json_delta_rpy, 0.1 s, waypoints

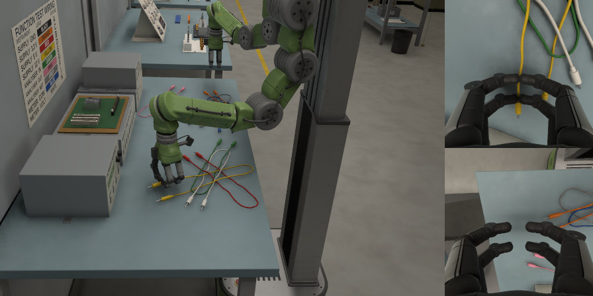R 250 -544 94, 0 0 -100, -1 100 0, 20, tips 18 -18 131, 18 18 130, -18 18 130, -18 -18 130. L 423 310 16, -1 1 -100, -54 84 1, 0, tips 19 7 131, 18 -6 131, -18 -8 130, -18 8 130. Base. Camera 354 1445 781, -7 -87 -49, -100 5 5

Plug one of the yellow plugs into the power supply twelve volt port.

{"right": {"position": {"x": 0.2, "y": -0.1, "z": -0.1}, "rotation": {"roll": 0.0, "pitch": -0.1, "yaw": -0.5}, "thumb": {"thumb_x": 0.0, "thumb_y": 0.2, "thumb_z": 0.0}, "index": {"index_x": 0.0, "index_y": 0.2, "index_z": -0.4}, "middle": {"middle_x": 0.0, "middle_y": 0.2, "middle_z": -0.4}, "ring": {"ring_x": 0.0, "ring_y": -0.2, "ring_z": -0.4}}, "left": {"position": {"x": 0.8, "y": -0.4, "z": 8.4}, "rotation": {"roll": 0.0, "pitch": 0.0, "yaw": 1.0}, "thumb": {"thumb_x": 0.0, "thumb_y": -11.1, "thumb_z": -7.2}, "index": {"index_x": 0.0, "index_y": 16.1, "index_z": -11.6}, "middle": {"middle_x": 0.0, "middle_y": 13.3, "middle_z": -8.2}, "ring": {"ring_x": 0.0, "ring_y": -13.3, "ring_z": -8.2}}, "base": {"forward": 0.4, "left": 0.2, "turn_left": 0.0}}
